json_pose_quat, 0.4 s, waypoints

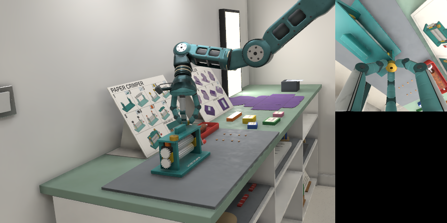R 569 -134 1000, 0 0 -100, -13 -99 0, 22, tips 0 -18 152, 17 10 152, -17 10 152. Base. Camera 561 1089 1277, 6 -98 -19, -100 -4 -7
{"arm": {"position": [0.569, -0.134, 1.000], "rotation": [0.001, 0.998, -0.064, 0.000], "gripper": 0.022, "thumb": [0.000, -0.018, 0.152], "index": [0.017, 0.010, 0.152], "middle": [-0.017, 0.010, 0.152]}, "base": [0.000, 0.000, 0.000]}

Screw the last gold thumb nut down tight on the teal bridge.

{"arm": {"position": [0.568, -0.134, 0.997], "gripper": 0.007, "thumb": [0.000, -0.011, 0.150], "index": [0.008, 0.004, 0.147], "middle": [-0.007, 0.004, 0.147]}}
